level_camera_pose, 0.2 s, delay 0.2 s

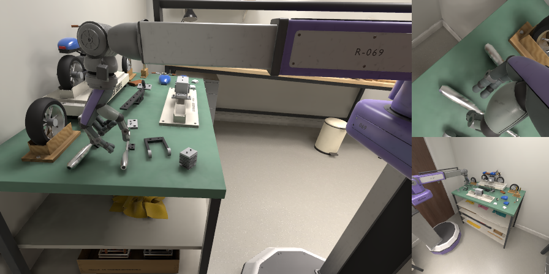R -191 288 458, 56 83 4, -80 55 -23, 29, tips 14 26 121, 24 70 123, 6 70 123, -9 32 78, -18 32 70. Base. Camera 1201, 5 48 88, 99 -11 0
R452572365556583504420555477029t500500500i500500500m500500500r500500500l500500500 B500500500

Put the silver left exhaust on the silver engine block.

R457569364516598489404513475030m500499501r500500499l500500501
